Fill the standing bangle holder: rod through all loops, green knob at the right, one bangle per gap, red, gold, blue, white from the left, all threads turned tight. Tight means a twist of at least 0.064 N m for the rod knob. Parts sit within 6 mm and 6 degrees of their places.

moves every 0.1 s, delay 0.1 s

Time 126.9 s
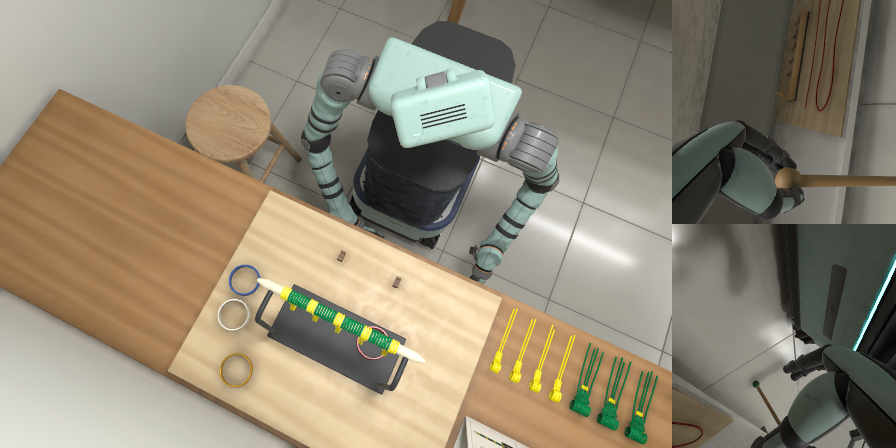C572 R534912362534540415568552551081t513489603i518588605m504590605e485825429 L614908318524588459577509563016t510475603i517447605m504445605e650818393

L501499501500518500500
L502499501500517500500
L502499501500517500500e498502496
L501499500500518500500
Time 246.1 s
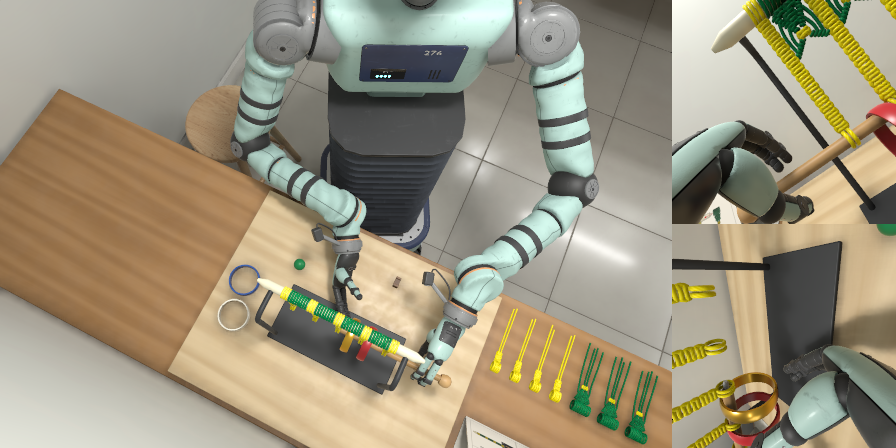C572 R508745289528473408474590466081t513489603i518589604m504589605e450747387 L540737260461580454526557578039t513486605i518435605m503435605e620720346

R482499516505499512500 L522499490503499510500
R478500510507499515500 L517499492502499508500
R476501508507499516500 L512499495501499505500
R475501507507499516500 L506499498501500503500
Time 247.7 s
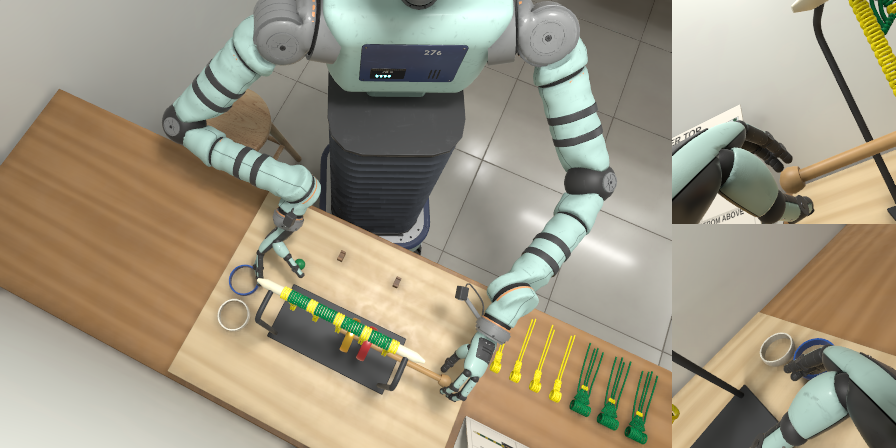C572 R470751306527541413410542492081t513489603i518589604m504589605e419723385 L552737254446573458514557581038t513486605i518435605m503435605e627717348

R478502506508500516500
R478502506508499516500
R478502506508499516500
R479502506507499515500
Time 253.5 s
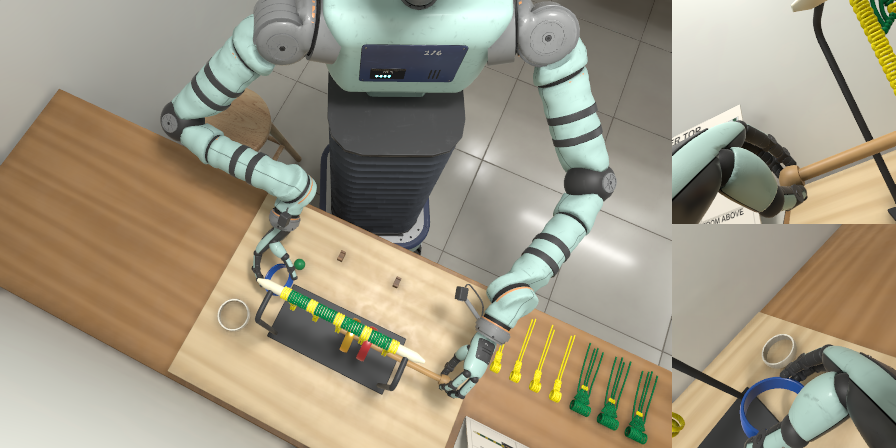C572 R470749305529538412413548492066t513500605i518577606m504579605e419724387 L552737254446573458514557581017t513475604i519445605m503445605e626717348

R521494496492500483500
R521494496492501483500
R521494495492501484500
R521494495492500484500
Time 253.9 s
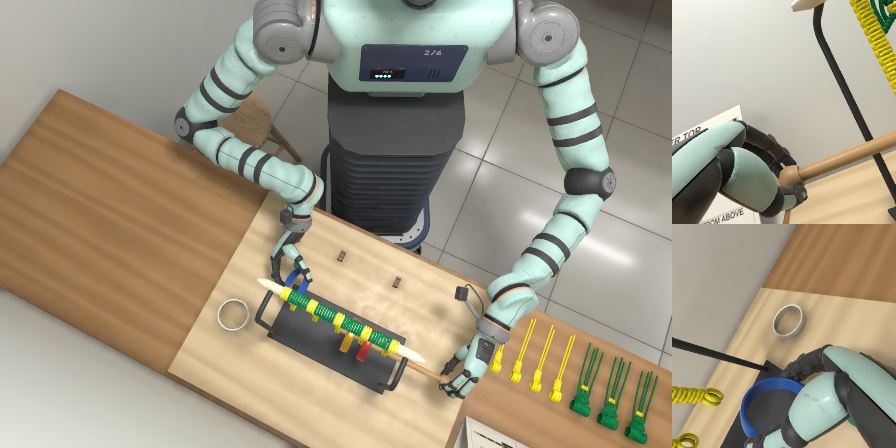C572 R479746303535519408427567486066t513500605i518577606m504579605e425731389 L552737254446573458514557581017t513475604i519445605m503445605e626717348

R521494495492500484500
R522494496493501484500
R522494496493501483500
R522494495492500483500
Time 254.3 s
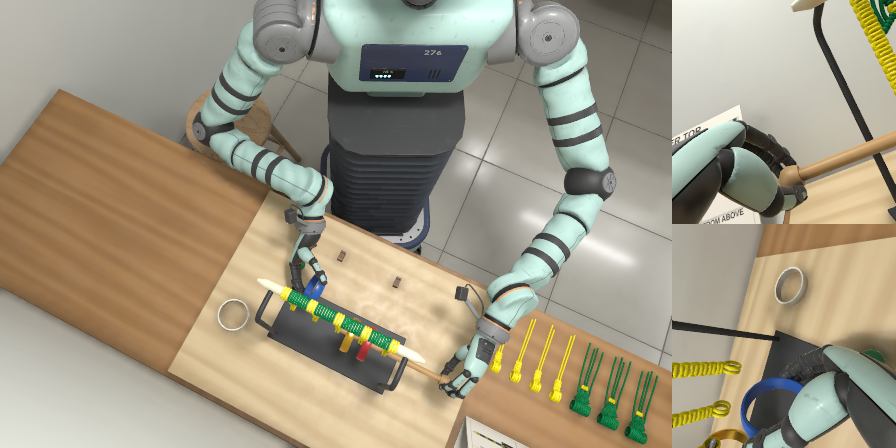C572 R489743300537500407446581478066t513500605i518577606m504579605e433738391 L552737254446573458514557581017t513475604i519445605m503445605e626717348

R521494495492500484500
R519494496493501486500
R516496497494501488500
R511497498496500491500
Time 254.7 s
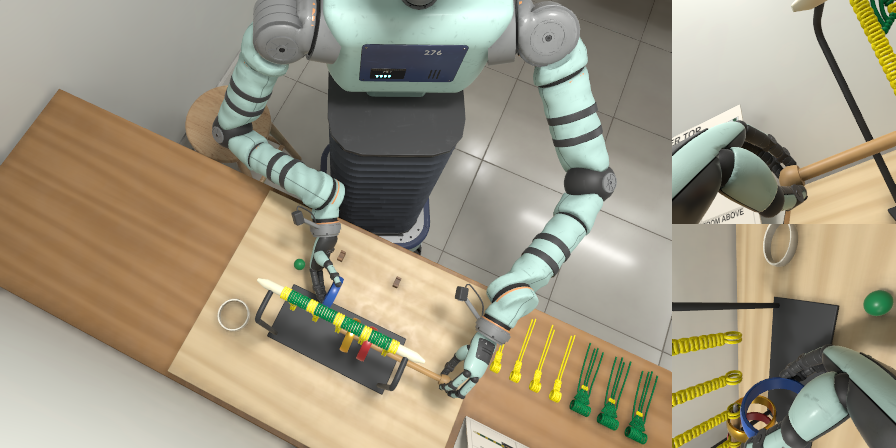C572 R497741297534483408464588470066t513500605i518577606m504579605e442744393 L552737254446573458514557581017t513475604i519445605m503445605e626717348

R507497499498500495500
R504497500499500498500
R501498501
hold
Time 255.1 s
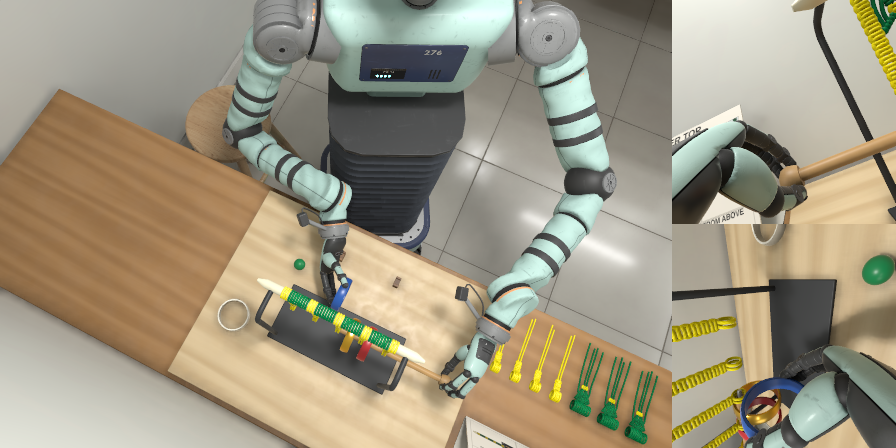C572 R502740296531474408474590466066t513500605i518577606m504579605e446747393 L552737254446573458514557581017t513475604i519445605m503445605e626717348

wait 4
R499499501
hold
hold
R500498501
hold
R500498500
R499498498
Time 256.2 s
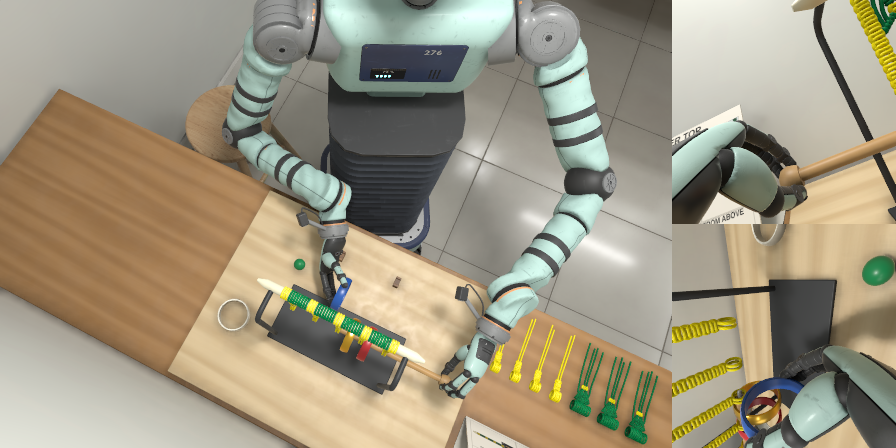C572 R501740296531474408474590466066t513500605i518577606m504579605e446746393 L552737254446573458514557581017t513475604i519445605m503445605e626717348

R497498494
R495499490
R492499485
R490498481
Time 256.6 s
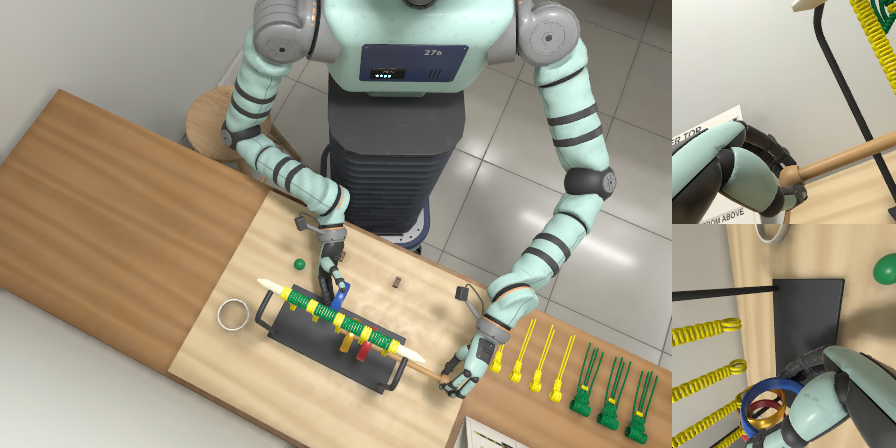C572 R501740294531474408474590466066t513500605i518577606m504579605e445746391 L552737254446573458514557581017t513475604i519445605m503445605e626717348

R489498480t501510500i499491500m501497500 L497498503
R490499481 L494498504
R491499485 L491498506
R494499491 L488498507
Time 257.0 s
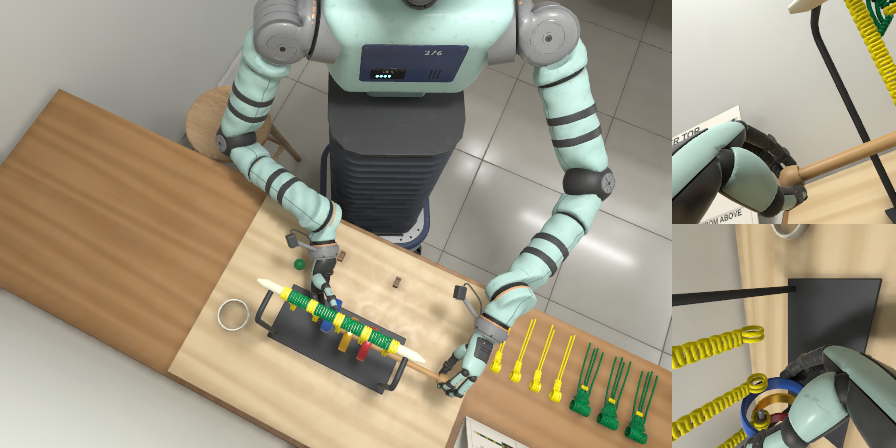C572 R496740284531474408474590466066t513500605i517577605m504579605e443743386 L551737254446573458514557581017t513475604i519445605m503445605e626718348

R498500497 L487498508e493505500
R500501500 L486498509e493505500
R500501501 L486498508
R500502501 L487498507
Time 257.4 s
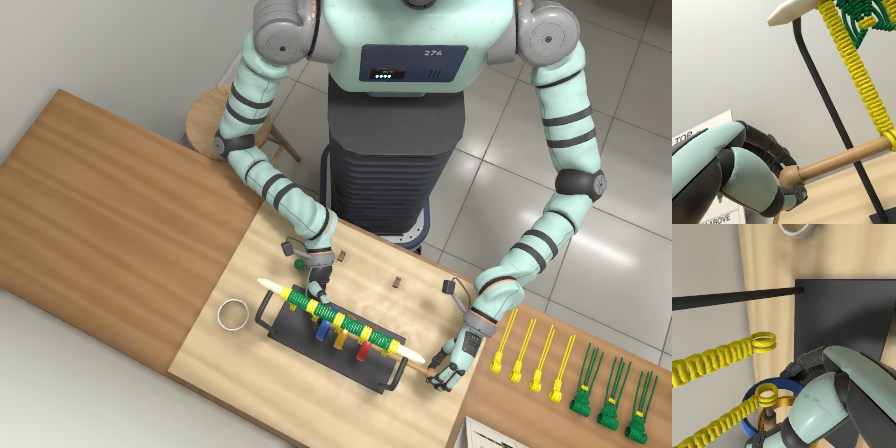C572 R494741281531474408474590466066t513500605i517577605m504579605e443742384 L545737257446573458514557581017t513475604i519445605m503445605e623721348

R500502501 L489498507
R500502502 L492498505
R500503502 L496499503
R500503501
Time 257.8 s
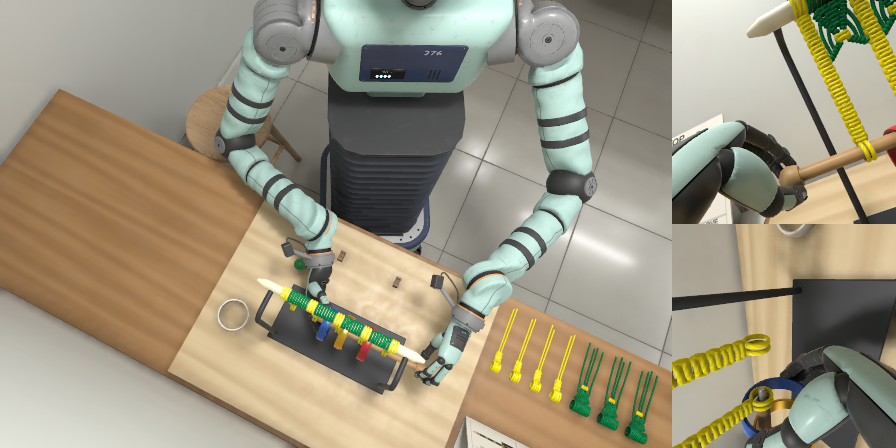C572 R494742282531474408474590466066t513500605i517577605m504579605e443743385 L541736259446573458514557581017t513475604i519445605m503445605e620723349

R500503501
hold
R500500501
hold
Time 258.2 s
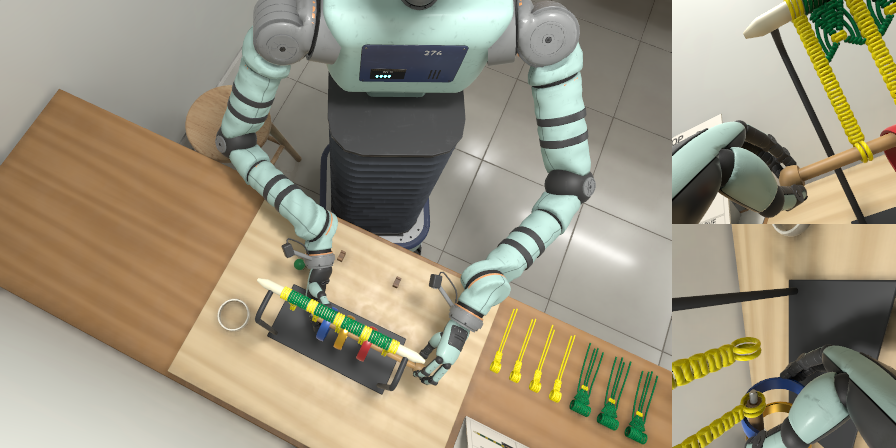C572 R494744282531474408474590466066t513500605i517577605m504579605e443743385 L540737260446573458514557581017t513475604i519445605m503445605e620724349

Li498512496
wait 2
Rt500505501i500496500m500499500
Rt501500500i500500501m500499500
Rt500499500i500501500m500501500
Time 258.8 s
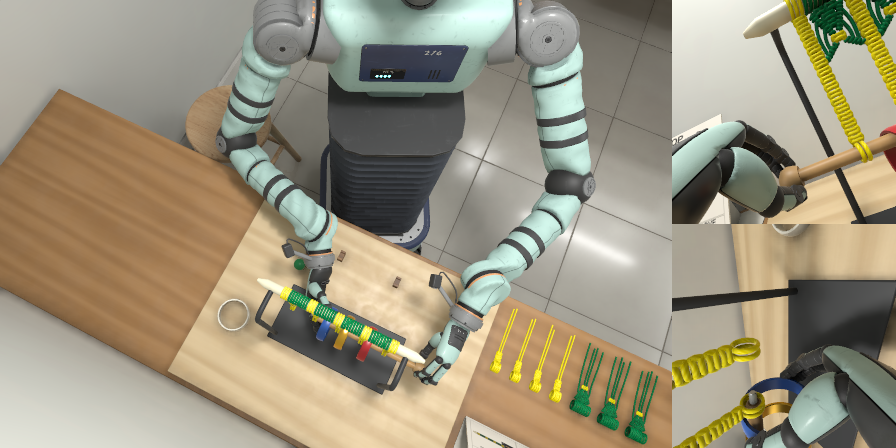C572 R494744282531474408474590466066t513499605i517577605m504579605e443743385 L540737260446573458514557581017t513475604i517445605m503445605e620724349

Rt500499500i500501500m500502500
Rt500498500i500502500m500503500
Rt500498500i500503500m500503500
Rt500493499i500506500m500508500
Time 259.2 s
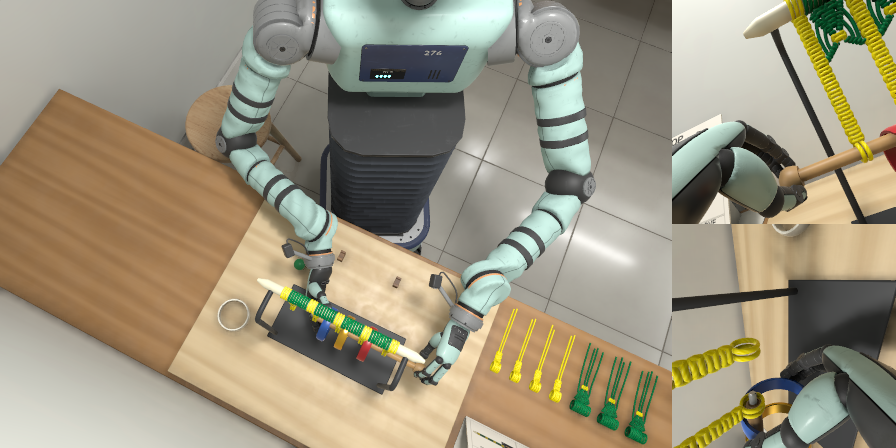C572 R494744282531474408474590466070t514497604i517579606m504581605e443743385 L540737260446573458514557581017t513475604i517445605m503445605e620723349

Rt499493499i500508499m500508500
Ri500507499m499506500
hold
hold
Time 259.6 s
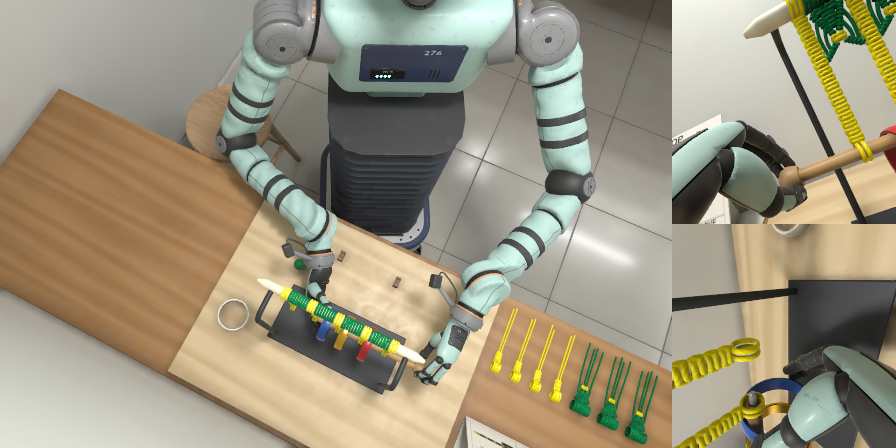C572 R494744282531474408474590466081t513490603i517588605m504589605e443743385 L540737260446573458514557581017t513475604i517445605m503445605e620723349

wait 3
R501499502
R502500505
R503500511
R505501518
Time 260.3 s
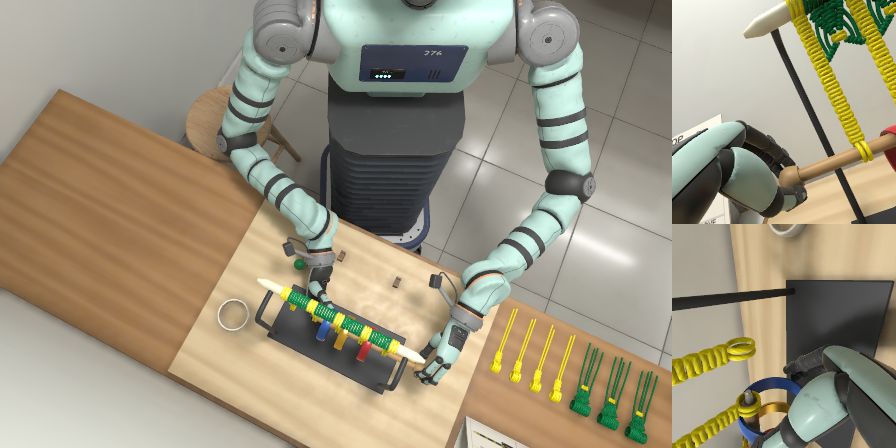C572 R495744283531474408474590466081t513489603i517587605m503589605e444744386 L540737260446573458514557581017t513475604i517445605m503445605e620723349

R506500525
R505498530
R501496531500500502500
R496495527502500506500
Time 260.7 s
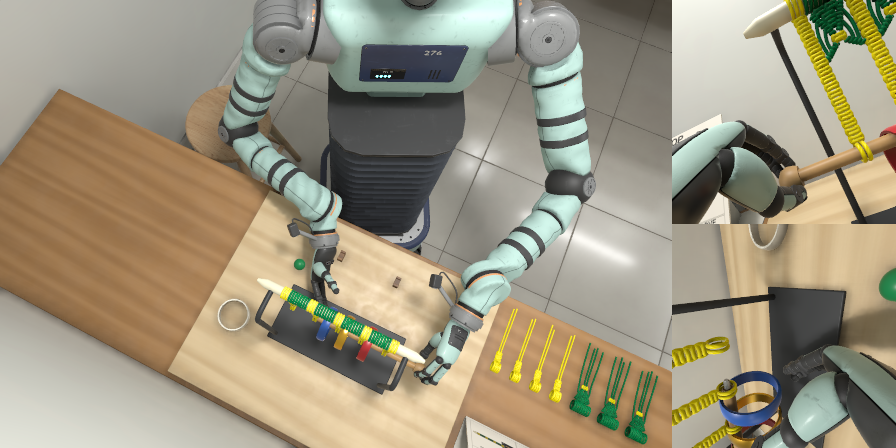C572 R497745294531475408474590466081t513489603i517587605m503590605e444746394 L540737260446573458514557581017t513475604i517445605m503445605e620723349

R490496518504499509500
R484499508505499512500
R480500501506499515500
R478501498507500516500 Lt501484495
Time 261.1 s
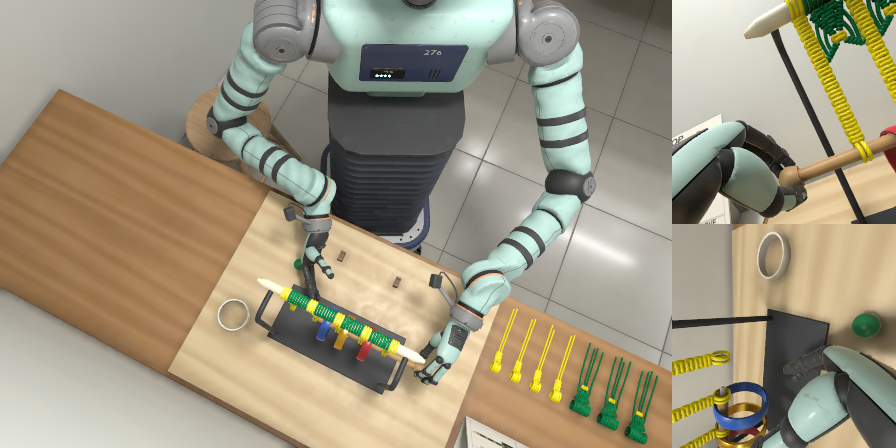C572 R492744301535484408463588471081t513489603i517587605m503590605e437743398 L540737260446573458514557581017t513475604i517445605m503445605e620723349

R478502497507500516500
R479501497507499516500
R479501497507499516500
R479501497507500516500
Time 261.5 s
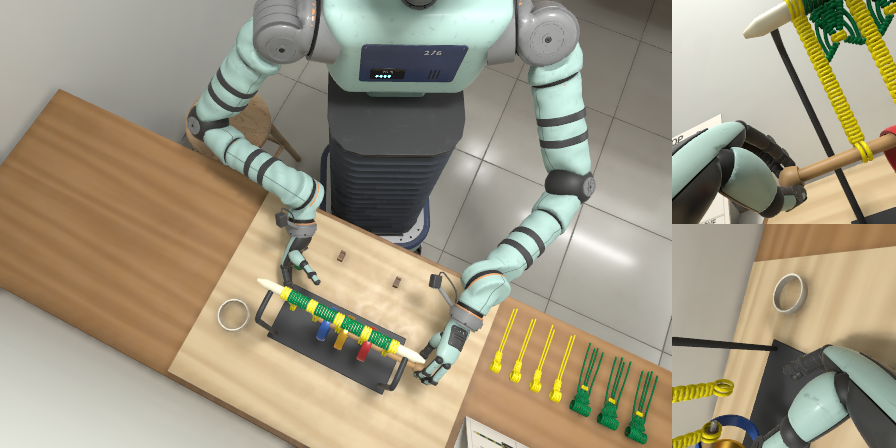C572 R482746299537505407440577480081t513489603i517587605m503590605e429736393 L540737260446573458514557581017t512475604i517445605m503445605e620723349

R479502497507500516500
R479502497508500516500
R479501497508499517500
R479502497507499517500
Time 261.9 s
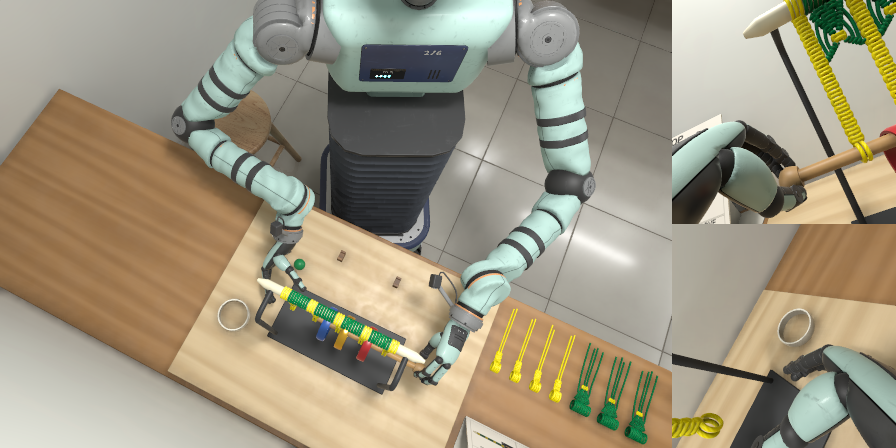C572 R472749297534524409423562487081t513489603i517587605m503590605e423729388 L540737260446573458514557581017t512475604i517445605m503445605e620724349

R480502497507500516500
R480501496507500516500
R480502497507500516500
R480502497507500516500e494484488
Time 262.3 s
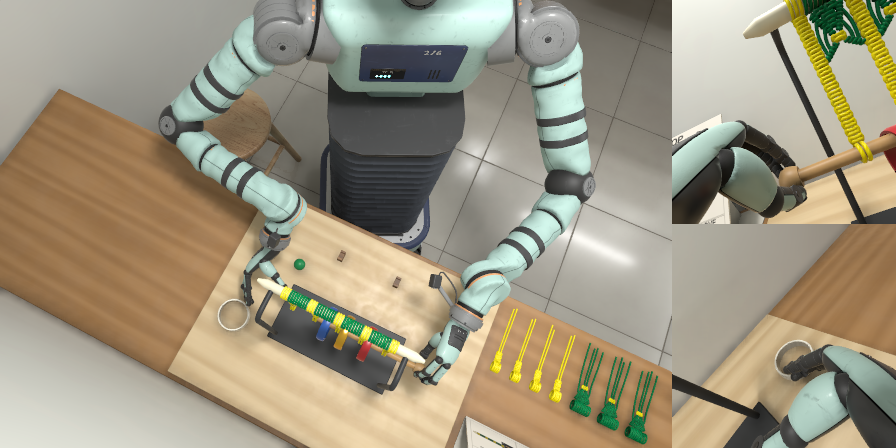C572 R464751296528540413411545492081t513489603i517587605m503590605e419722384 L540737260446573458514557581017t512475604i517445605m503445605e620724349

R480502497508499516500
R480501497508499516500
R480502497507500516500
R480502496507500516500
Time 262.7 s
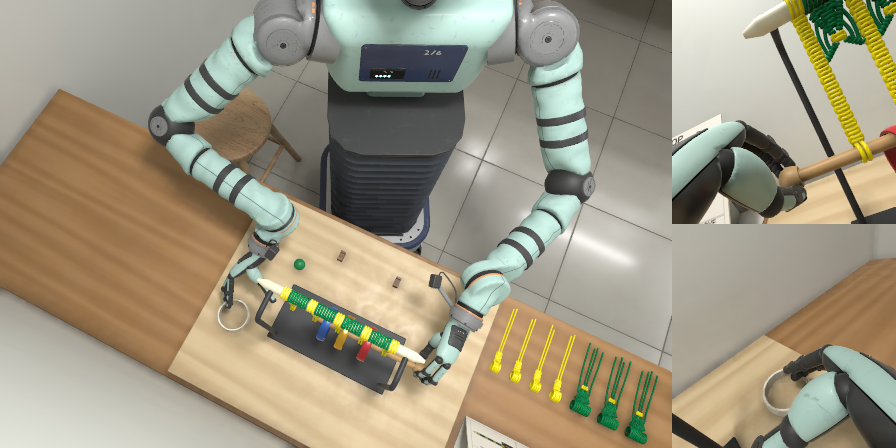C572 R454753294517555418403522494081t513489603i517587605m503590605e416715380 L540737260446573458514557581017t512475604i517445605m503445605e620723349

R482502497507499515500
R484501498506499513500
R488500498505500511500
R492500499503500508500
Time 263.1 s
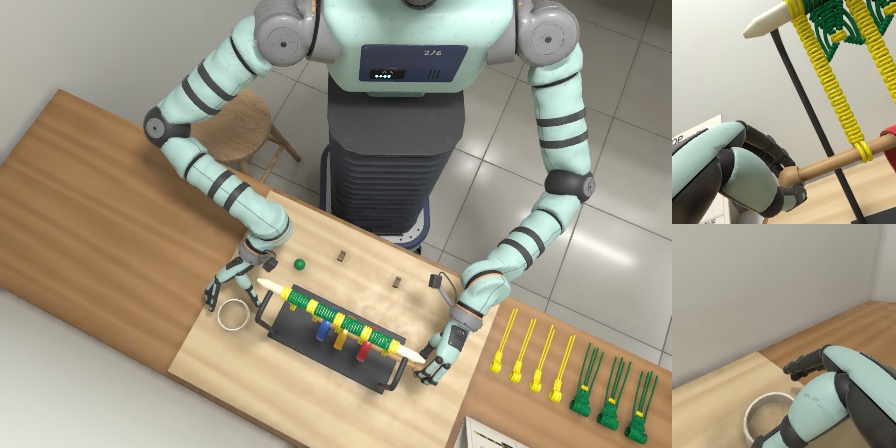C572 R445755292503566425400498494081t513489603i517587605m503590605e415712377 L540737260446573458514557581017t512475604i517445605m503445605e620723349

R496499500501500504500
hold
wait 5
R502498501
hold
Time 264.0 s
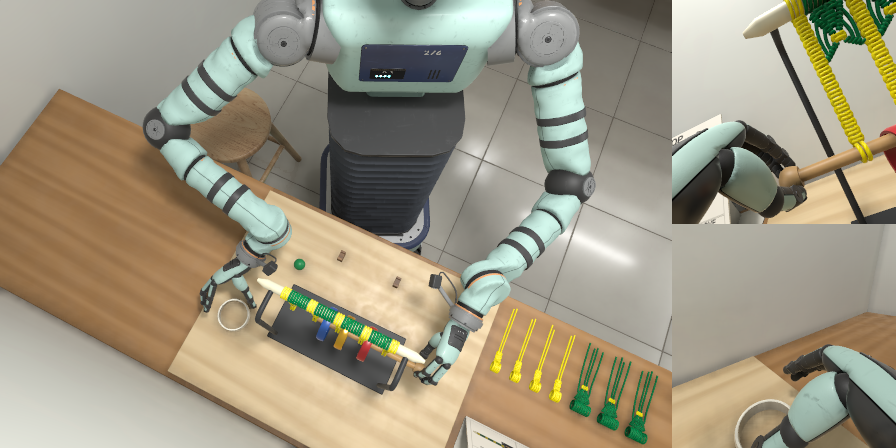C572 R443755292499568426400493494081t513489603i517587605m503590605e416711376 L540737260446573458514557581017t512475604i517445605m503445605e620723349

hold
hold
R500501499
R500504497
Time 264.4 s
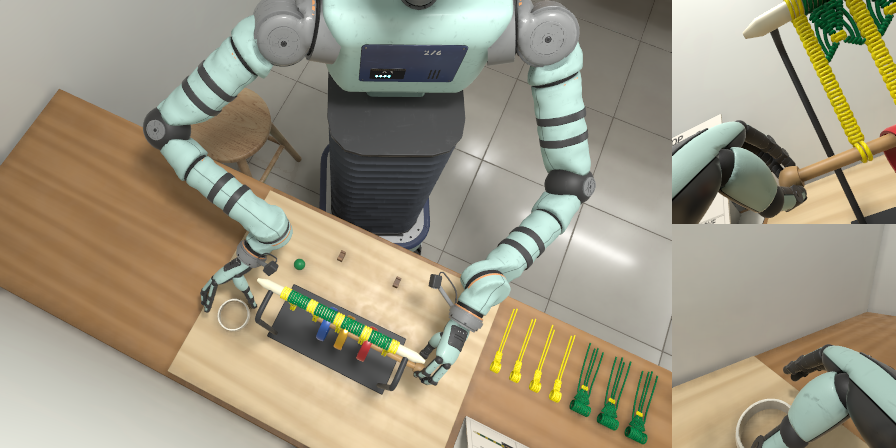C572 R443755292499568426400493494081t513489603i517587605m503590605e416711376 L540737260446573458514557581017t512475604i517445605m503445605e620723349

R501508496
R500511496
R500512496
R501512497
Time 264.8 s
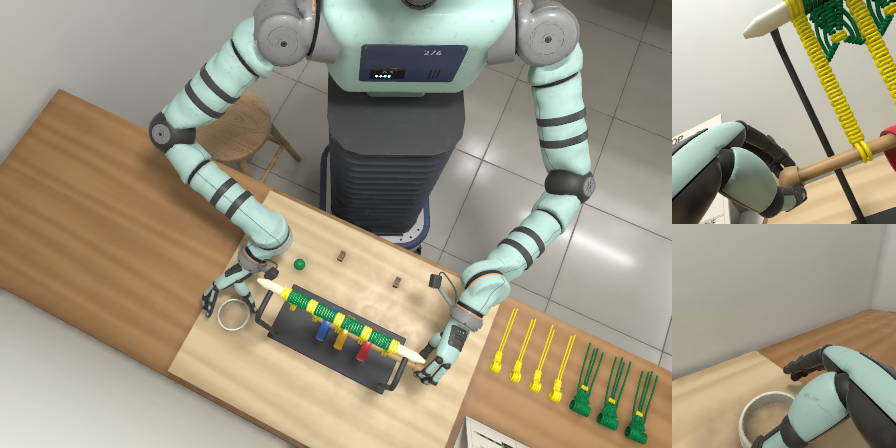C572 R443760290499568426400493494081t513489603i517587605m503590605e418714375 L540737260446573458514557581017t512475604i517445605m503445605e620723349

R500510499
R500507500
R501504501
R501502501
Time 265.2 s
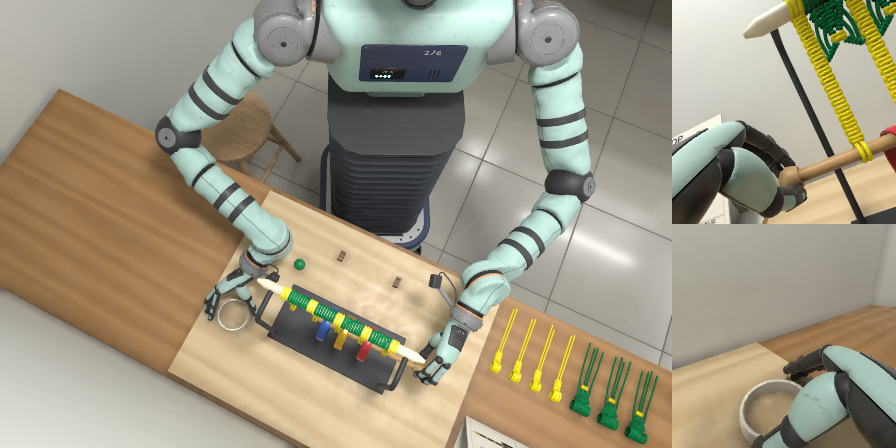C572 R443764289499568426400493494081t513489603i517587605m503590605e420717375 L540737260446573458514557581017t512475604i517445605m503445605e620723349

hold
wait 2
Rt500509501i500495500m500494500
Ri500489500m500489500
Rt500508501i500490500m500488500
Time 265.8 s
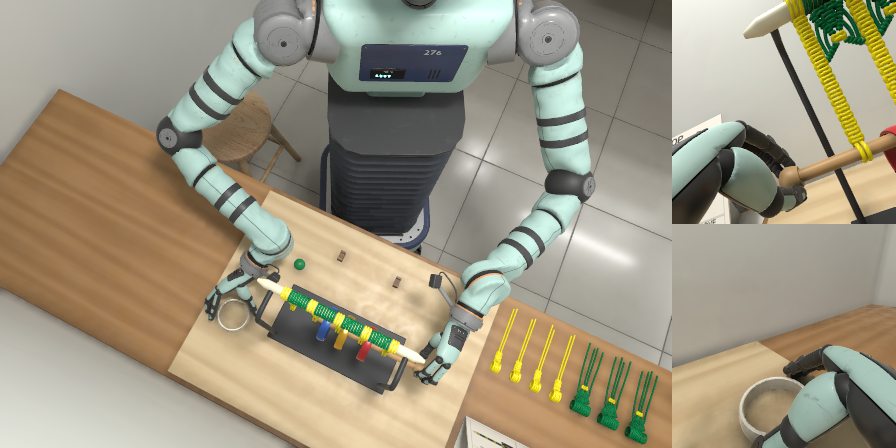C572 R443765289499568426400493495081t513491604i517586605m504589605e420718375 L540737260446573458514557581017t512475604i517445605m503445605e620723349

Rt499506500m499490500
Rt500501500i500506499m499495500 Lt500484495i500513496
Rm499495500
Rt500505501i500495500m499499500
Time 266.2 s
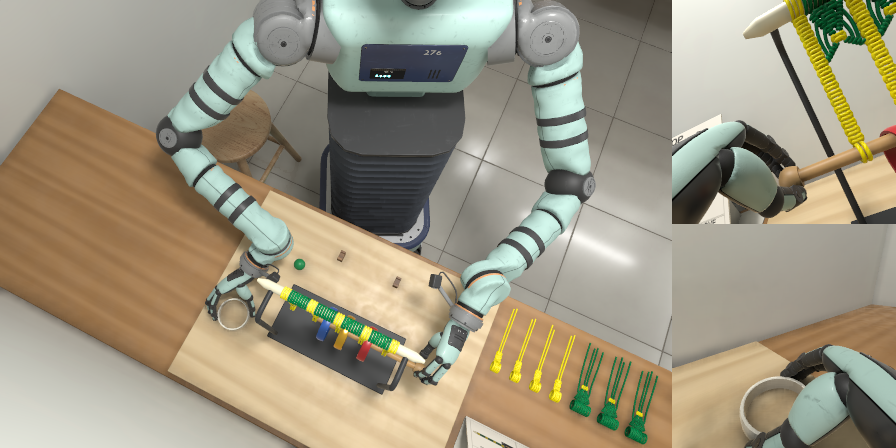C572 R443765289499567426400493494069t513498604i517579605m504580605e420718375 L540737260446573458514557581017t512475604i517445605m503445605e620723349

Rt500510501i500490500m499497500
Rt500513501i500489500m499496500
Ri500492501m499495501
R501498501t500513501i500492501m499494501
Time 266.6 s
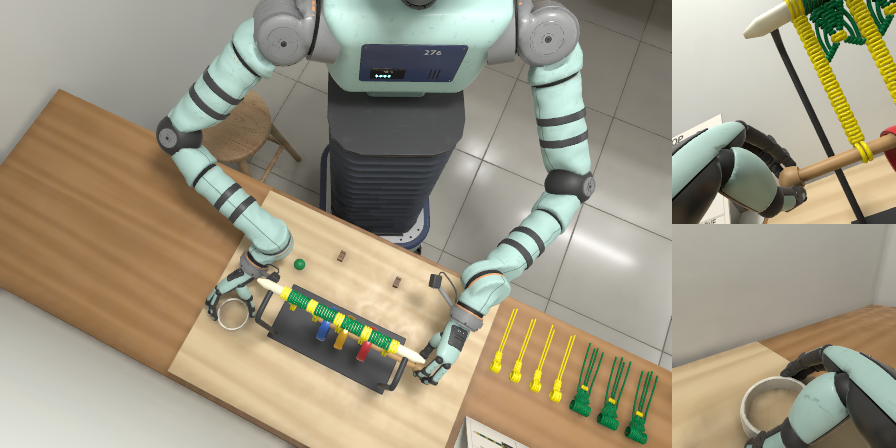C572 R443765289499567426400493494067t513499605i517578605m504581605e420718375 L540737260446573458514557581017t512476604i518446605m503445605e619723349

R501495501m499494500
R501490502t500511501i500491501
R501483504
R503480506499500498500e493489499
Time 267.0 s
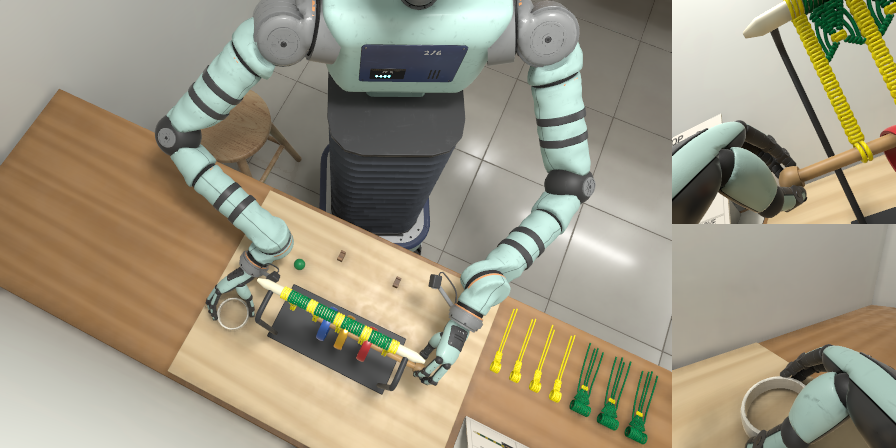C572 R443763289499568426400493494066t513500605i518578605m504579605e419717375 L540737260446573458514557581017t512476604i518446605m503445605e620724349

R508480508498500496500
R513483509496500492500
R518488509495500489500
R521491509494501486500
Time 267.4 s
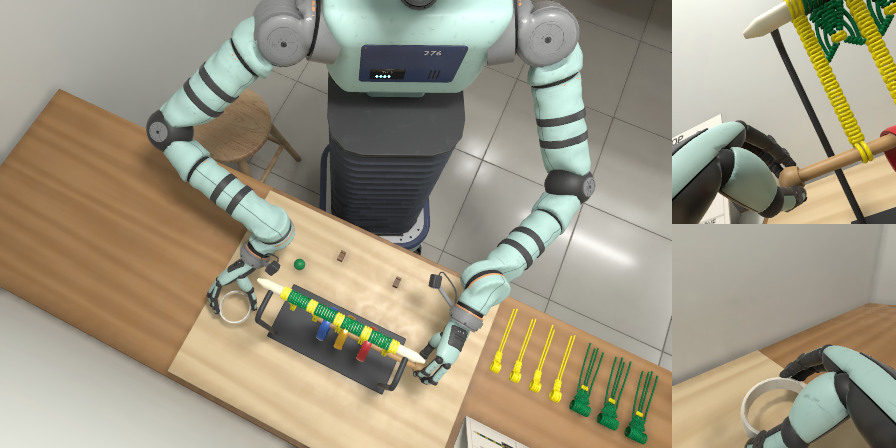C572 R446756292504565424400500494066t513499605i518577606m504579605e416713376 L540737260446573458514557581017t512476604i518446605m503445605e620724349

R524495509493501484500
R526496508492501484500
R526497507492501484500
R526497507492500484500
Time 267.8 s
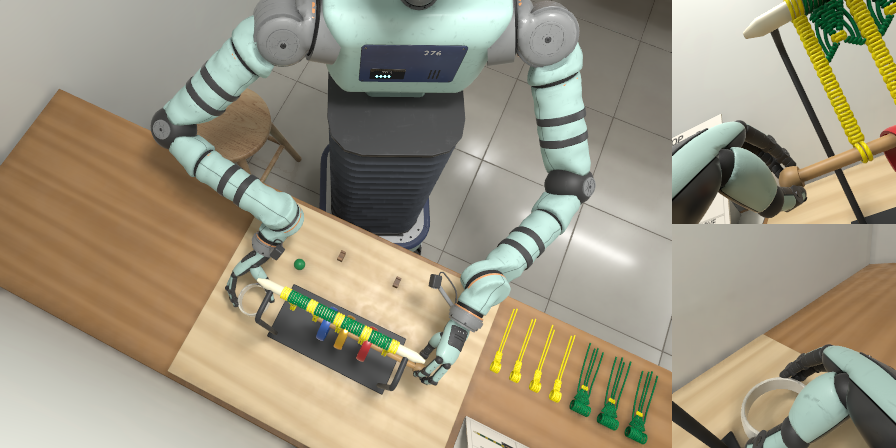C572 R455754295515556419402519495066t513500605i518577606m504579605e418717379 L540737260446573458514557581017t512476604i518446605m503445605e620724349

R526496508492500484500e507513507
R526497508493501483500
R527497508493501483500
R526497508492501484500
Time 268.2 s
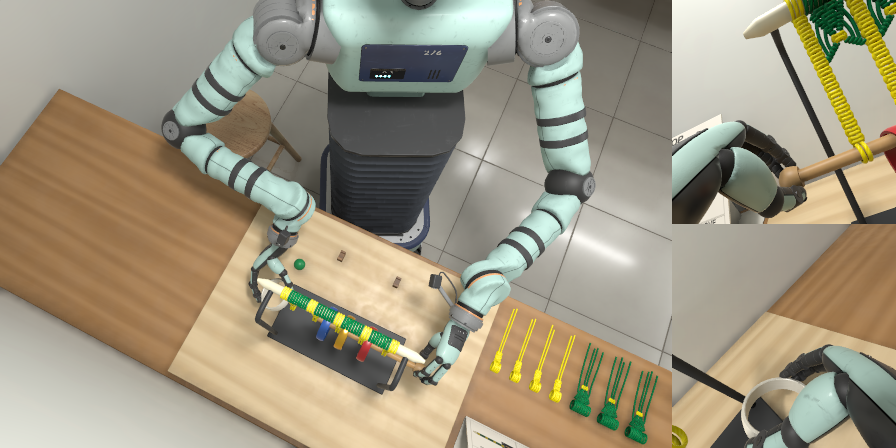C572 R469752298528539412411545492066t513500605i518577606m504579605e421724382 L540736260446573458514557581017t512476604i518446605m503445605e620723349

R526497507492500484500
R527497507492500484500
R527497508492501484500
R526497508493501483500
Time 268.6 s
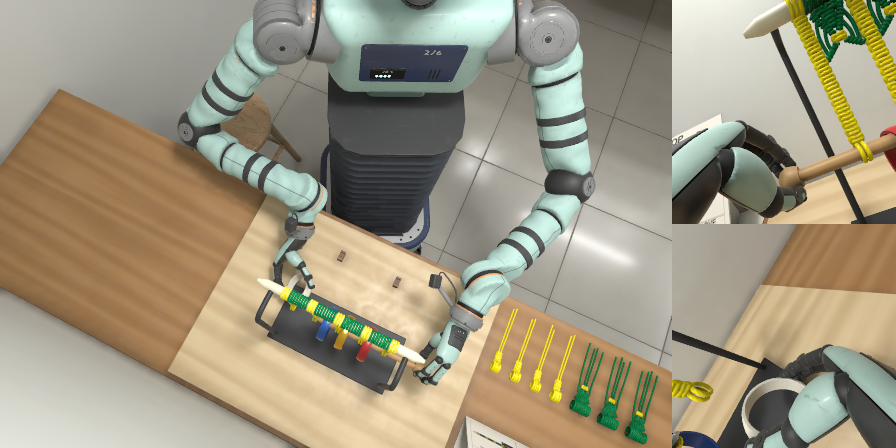C572 R479751300534523409423563487066t513500605i518577606m504579605e427732387 L540737260446573458514557581017t512476604i518446605m503445605e619723349

R526497508493500483500 Lt502484495m500504499
R524496507492500484500t501513500i499493500m501496500
R520494505492501484500
R512491502492501484500
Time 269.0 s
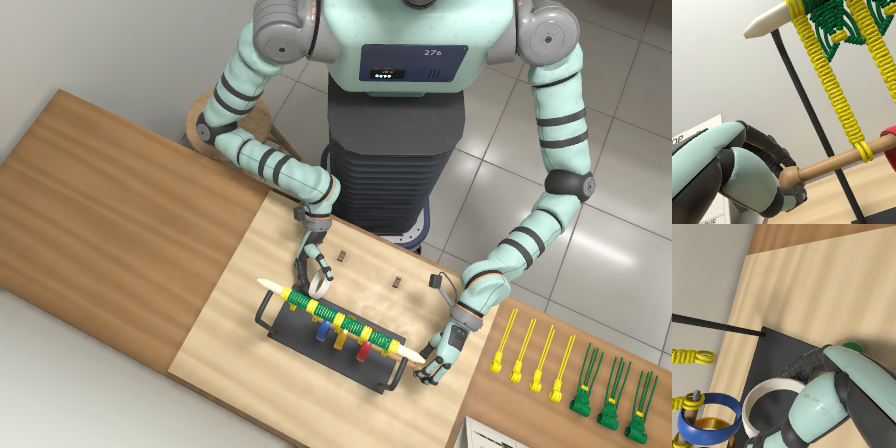C572 R492749304536502407443580479065t513500605i518577606m504579605e434740392 L540737260446573458514557581017t512476604i518446605m503445605e619723349

R503488500492500484500
R496485498493500484500 Lt501486496i499510496m501503499
R491484497494500486500 Lt501489497i500508497
R490487497495500490500
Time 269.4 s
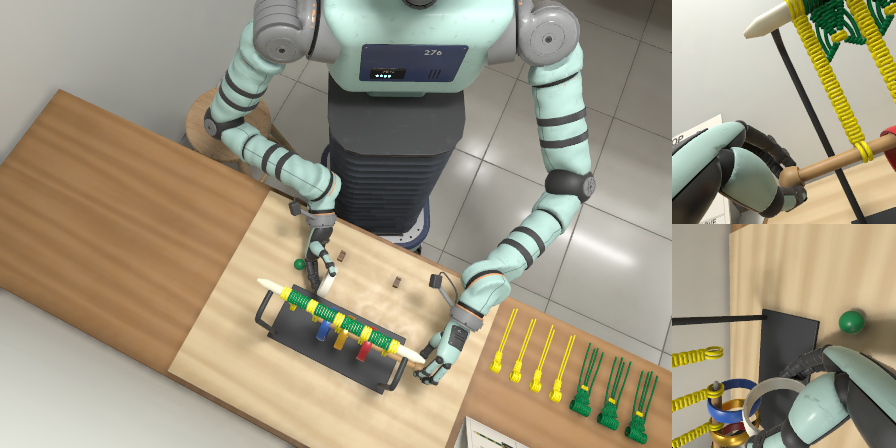C572 R494744303533482407464589471065t513501605i517578605m504579605e436742397 L540737260446573458514557581017t512476604i518446605m503445605e619723349

R493491498496501493500
R496494499498501496500
R499496500
R500497501499500500500
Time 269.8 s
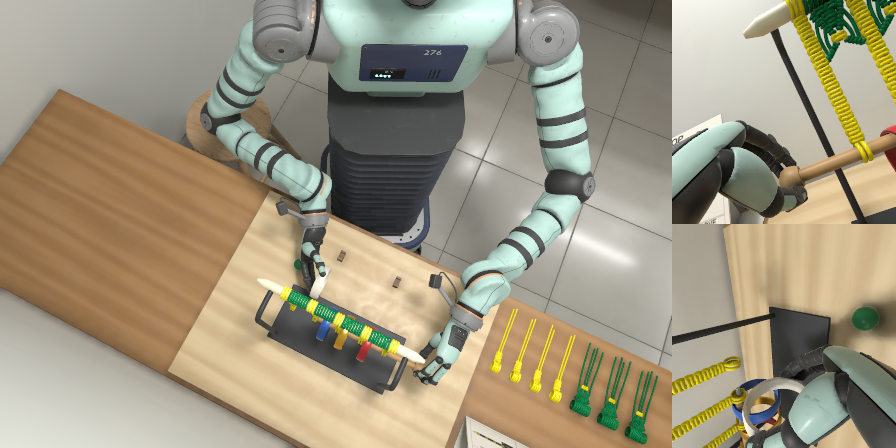C572 R491740302530474408474590466065t513501605i517578605m504579605e434741399 L540737260446573458514557581018t513476604i519446605m503445605e620723349

hold
R500499501
hold
R500499500
R500498498
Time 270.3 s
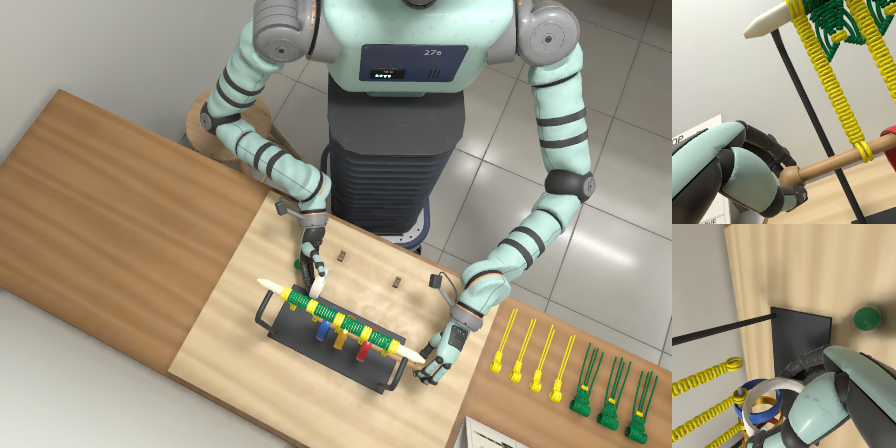C572 R490740302530473408475590465065t513501605i517578605m504579605e434741399 L540737260446573458514557581018t513476604i519446605m503445605e619723349

R498498494
R495498489
R492498485
R490499481
